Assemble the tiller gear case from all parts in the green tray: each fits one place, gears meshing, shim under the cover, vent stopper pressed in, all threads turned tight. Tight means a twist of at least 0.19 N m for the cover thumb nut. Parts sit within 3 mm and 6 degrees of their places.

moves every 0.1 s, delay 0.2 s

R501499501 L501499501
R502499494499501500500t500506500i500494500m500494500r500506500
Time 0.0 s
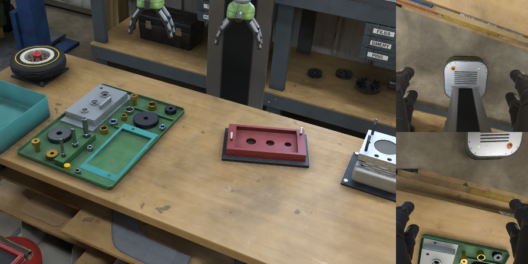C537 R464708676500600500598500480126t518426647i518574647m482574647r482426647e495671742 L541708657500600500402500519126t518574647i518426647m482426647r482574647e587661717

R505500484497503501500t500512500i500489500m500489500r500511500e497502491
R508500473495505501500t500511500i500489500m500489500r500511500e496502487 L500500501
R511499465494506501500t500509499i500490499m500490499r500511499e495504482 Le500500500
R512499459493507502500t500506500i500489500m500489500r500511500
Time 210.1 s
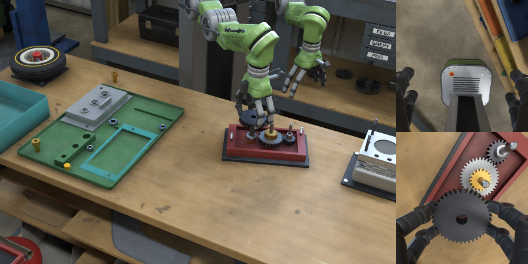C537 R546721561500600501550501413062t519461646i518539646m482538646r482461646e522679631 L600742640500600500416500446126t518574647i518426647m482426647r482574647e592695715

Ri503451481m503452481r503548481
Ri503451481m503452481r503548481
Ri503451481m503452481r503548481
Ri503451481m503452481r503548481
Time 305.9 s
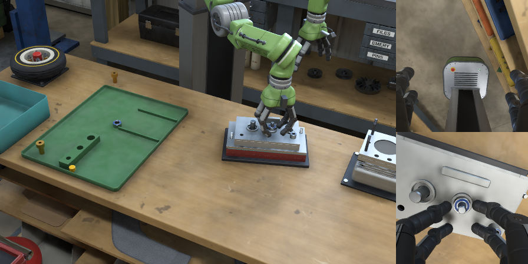C537 R561727555500600498598501520027t518479646i518522646m482521646r482478647e529673626 L600716640500600500416500446126t518574647i518426647m482426647r482574647e592669715

R493479503500501500500
R485479504t501497500i500502500m500503500r500498500
R471485506501502500500
R459493508501504500500
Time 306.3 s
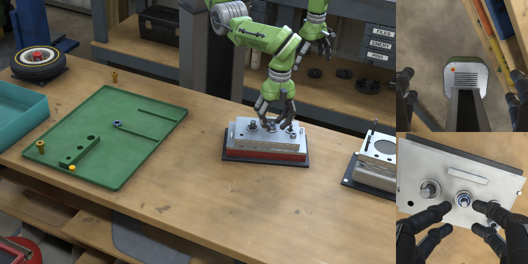C537 R560720556500600498598501519027t518479646i518522646m482521646r482478647e529671626 L600716640500600500416500446126t518574647i518426647m482426647r482574647e592669715

R451498510501505500500
R448499510500505501500
R447500510500505501500
R447500510501505501500
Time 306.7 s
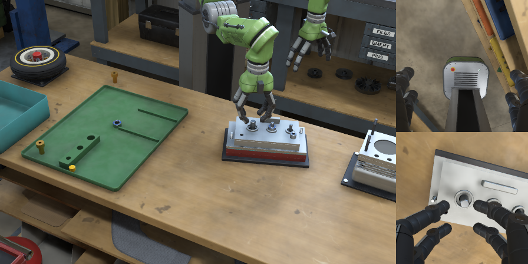C537 R546717559500600498599500515032t519476646i518524647m482524646r482476647e521673631 L600716640500600500416500446126t518574647i518426647m482426647r482574647e592669715

R447500511501505501500
R447500510501505501500
R447500511501505501500e483497513 Le500501499
R447500510501505500500
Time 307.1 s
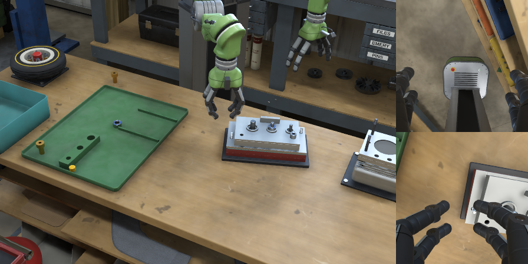C537 R521717564500600498600500507032t519476646i518524647m482524646r482476647e513675638 L600716640500600500416500446126t518574647i518426647m482426647r482574647e592669715

R447500511500505500500
R448500511500505501500
R448499510500505501500
R448499510501505501500
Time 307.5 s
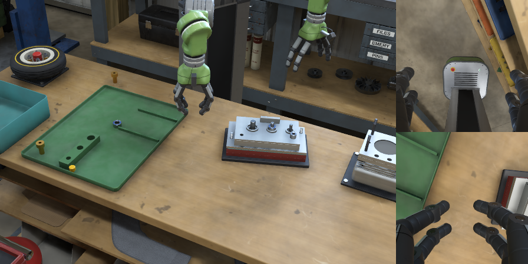C537 R499717569501600499600499500032t519476646i518524647m482524646r482476647e506675643 L600716640500600500416500446126t518574647i518426647m482426647r482574647e592670715

R448499510501505501500
R448500511500505501500
R448500511500504501500
R448500511500504501500
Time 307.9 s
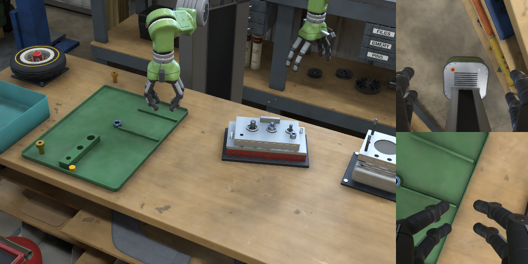C537 R480717573500600500600500493032t519476646i518524647m482524646r482476647e500674645 L600716640500600500416500446126t518574647i518426647m482426647r482574647e592670715

R448501510500505501500
R449505510500505500500
R453515510500505500500
R459524509500504501500
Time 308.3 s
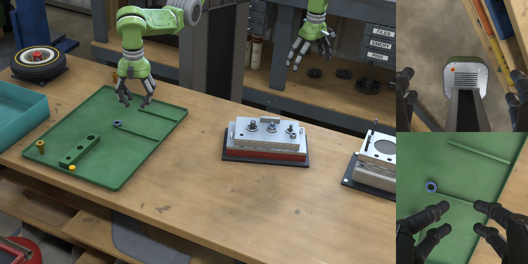C537 R459718577500600499599500487032t519476646i518524647m482524646r482476647e493673644 L600716640500600500416500446126t518574647i518426647m482426647r482574647e592670715

R471529507500503501500
R483528504
R494522502
R499515502
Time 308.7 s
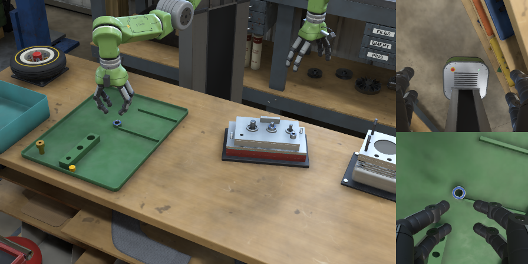C537 R441729581501600500598499481032t519476646i518524647m482524646r482476647e486675642 L600716640500600500416500446126t518574647i518426647m482426647r482574647e592670715

R501507501
hold
hold
hold
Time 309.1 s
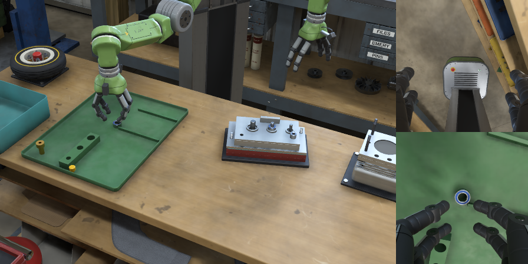C537 R440734581501600500598499481032t519476646i518524647m482524646r482476647e486678643 L600716640500600500416500446126t518574647i518426647m482426647r482574647e592670715

R501506502
R501512502
R502515502
R501515501500500501500
R501514501
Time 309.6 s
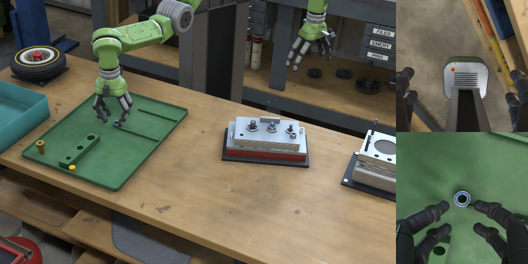C537 R440737581500600500598500481032t519476646i518524647m482524646r482476647e486678643 L600716640500600500416500446126t518574647i518426647m482426647r482574647e592670715

R501511501
R501507502
R500505502
hold
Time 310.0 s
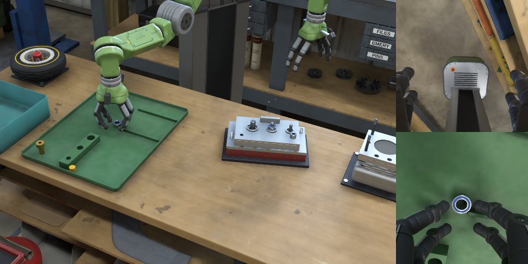C537 R440743581500600500598500481032t519476646i518524647m482524646r482476647e486680643 L600716640500600500416500446126t518574647i518426647m482426647r482574647e592670715

R500500501
hold
Rt500505500i500495500m500495500r500506499
hold
Ri500495500m500495500r500506500
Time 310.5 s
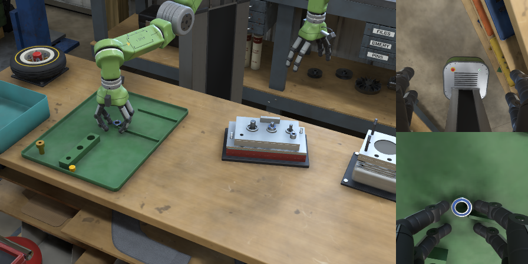C537 R440745581500600500598500481032t519476646i518524647m482524646r482476647e486680643 L600716640500600500416500446126t518574647i518426647m482426647r482574647e592670715

Rt499500500i500498500m500495500r500505500
Ri500500499m500495500r500504500
Rm500495500r500505500
Rm500495500r500505500
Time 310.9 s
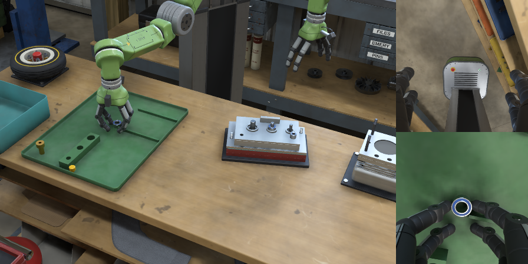C537 R440745581500600500598500481025t519479647i518520647m482519647r482483647e486680643 L600716640500600500416500446126t518574647i518426647m482426647r482574647e592670715

Rm500495500r500505500
Ri500501501m500495500r500505500
Rm500495500r500505500
Rm500495500r500505500
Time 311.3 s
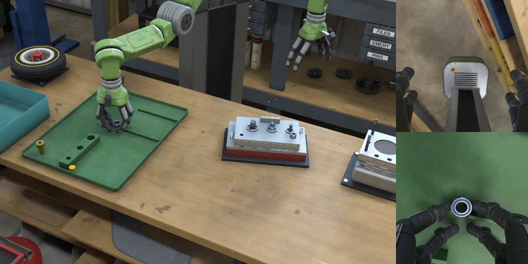C537 R440745581500600500598500481026t518479647i518521646m482513647r482488647e486680643 L600716640500600500416500446126t518574647i518426647m482426647r482574647e592670715

Rm500495500r500505500
Rt501502500i500497499m500498499r500502499
Rt501506498i500490497m500493496r500507496
Rt500510497i500485495m500487493r500513493
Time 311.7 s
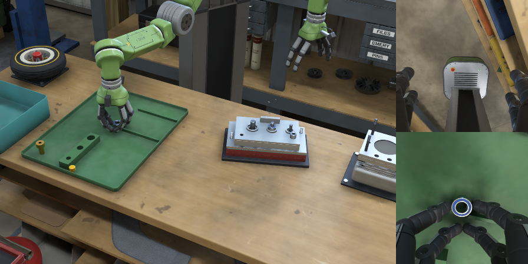C537 R440745581500600500598500481027t518479647i518522647m482508647r482493647e486680643 L600716640500600500416500446126t518574647i518426647m482426647r482574647e592670715

Rt500511496i500484495m500486493r500514493
hold
hold
hold
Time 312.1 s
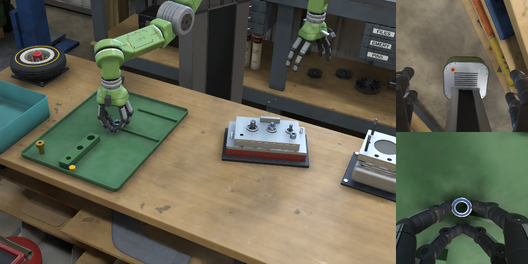C537 R440745581500600500598500481022t518481646i518519646m482506646r482495646e486680643 L600716640500600500416500446126t518574647i518426647m482426647r482574647e592670715

hold
hold
R501499501
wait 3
R500496502
R500494502
R500492501
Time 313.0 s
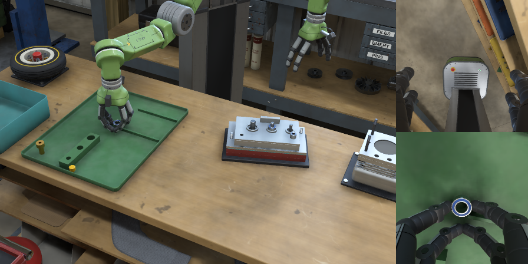C537 R440745581500600500598500481022t519481646i518519646m482506646r482495646e487680643 L600716640500600500416500446126t518574647i518426647m482426647r482574647e592670715

R500490501
R500488501
R501486501
R502483501
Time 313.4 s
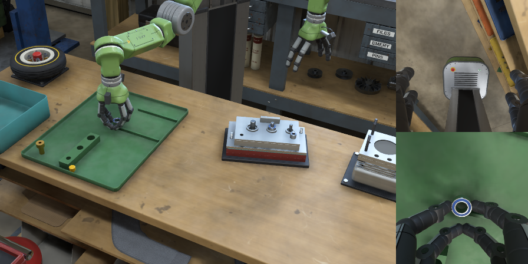C537 R440742581499600500598501481022t519481646i518519646m482506646r482495646e487680644 L600716640500600500416500446126t518574647i518426647m482426647r482574647e592670715

R503479501
R507475500
R512471499
R521467497
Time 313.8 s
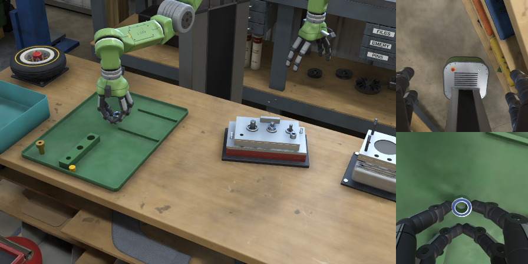C537 R441735581499600500598501481022t519481646i518519646m482506646r482495646e487678644 L600716640500600500416500446126t518574647i518426647m482426647r482574647e592670715

R531466495
R541470493
R547477493
R551486492
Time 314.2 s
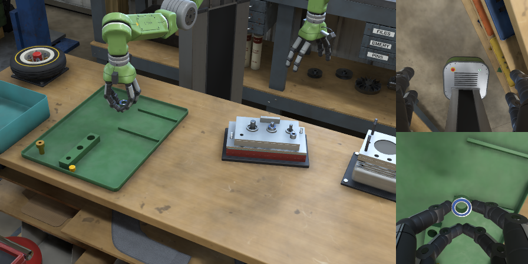C537 R449722579499600499598501481022t519481646i518519646m482506646r482495646e490675644 L600716640500600500416500446126t518574647i518426647m482426647r482574647e592670715

R552493491
R553498490
R553498490
R554499491
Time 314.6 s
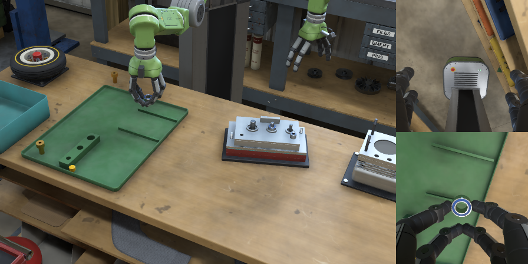C537 R469716575499600500598501481022t519481646i518519646m482506646r482495646e497674644 L600716640500600500416500446126t518574647i518426647m482426647r482574647e592670715

R554499492
R553499492
R553499491
R553500491
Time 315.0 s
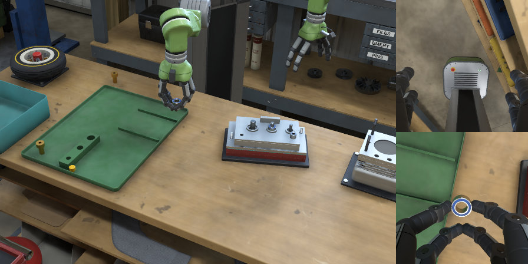C537 R491716570499600500598501481022t519481646i518519646m482506646r482495646e503675643 L600716640500600500416500446126t518574647i518426647m482426647r482574647e592670715

R553499491
R553499491
R553499491
R553499491
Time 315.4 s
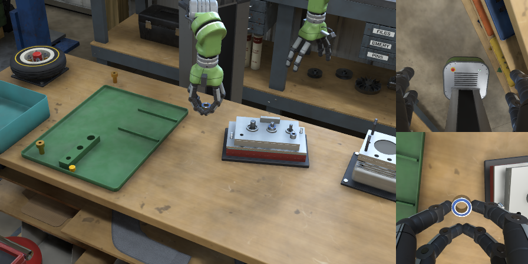C537 R513716565499600500598501481022t519481646i518519646m482506646r482495646e510675638 L600716640500600500416500446126t518574647i518426647m482426647r482574647e592670715

R552499491
R545500492i501486495
R535501494i501486495
R522504497i501486495
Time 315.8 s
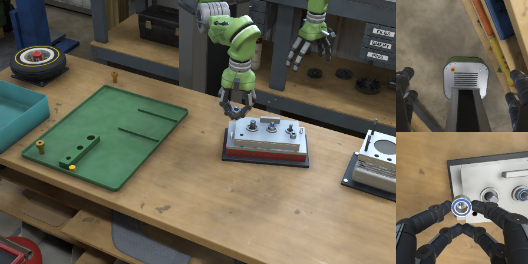C537 R535716560499600501598501481022t519481646i518519646m482506646r482495646e518674632 L600716640500600500416500446126t518574647i518426647m482426647r482574647e592670715

R511506499i501486495
R503505501i501486495
R500501501i501486495
Ri501486495
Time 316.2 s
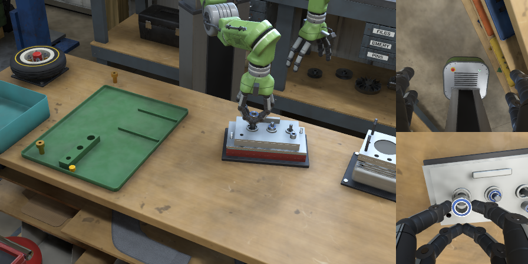C537 R546718557499600501598501481022t519481646i518519646m482506646r482495646e522674628 L600716640500600500416500446126t518574647i518426647m482426647r482574647e592670715

Ri501486495
Ri502486495
R498501501499500499500i502486495
R497503500i502486495
R497505501i502486495
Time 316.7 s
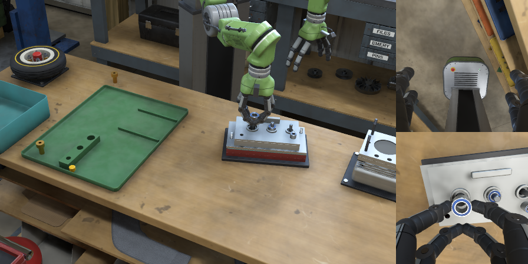C537 R546719557499600500598501481022t519481646i518519646m482506646r482495646e522674628 L600716640500600500416500446126t518574647i518426647m482426647r482574647e592670715

R499505501i502486495
R500505501i502486495
R500504501i502486495
R500503501i502486495
